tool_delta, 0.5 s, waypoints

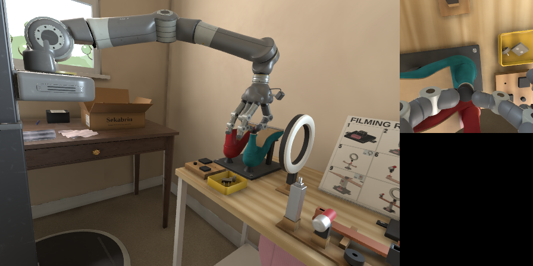R 217 133 730, 1 100 0, -87 1 -49, 15, tips 0 -21 158, 30 95 175, 0 17 159, -30 95 176. Base. Camera 312, 2 22 98, 100 -8 0

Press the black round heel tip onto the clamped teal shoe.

R500501510499499500485t500515491i500500501m500477488r500500501 B500500500
